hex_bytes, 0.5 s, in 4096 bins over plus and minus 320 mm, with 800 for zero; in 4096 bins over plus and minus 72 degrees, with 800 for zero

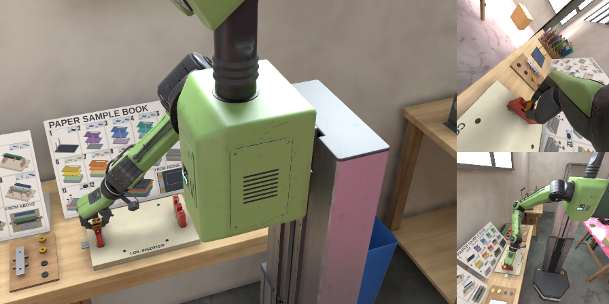R -375 969 1016, -9 95 28, -95 0 -30, 6, tips 16 32 124, 16 60 125, 7 45 63, -10 42 56. Base. Camera 1052, -1 58 81, 100 1 0

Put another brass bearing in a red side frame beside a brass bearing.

80B80480B8227BC7F5FFF800800800800800800800800800800800800800800800
